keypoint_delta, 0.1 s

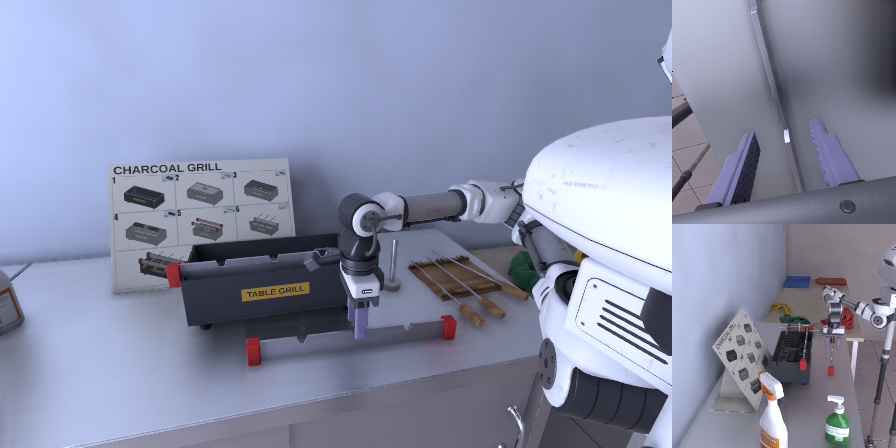R 45 418 545, 0 100 -1, -19 1 98, 46. Base. Camera 479, 0 36 93, 100 -1 0

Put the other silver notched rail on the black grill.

R500519500500499501500499501
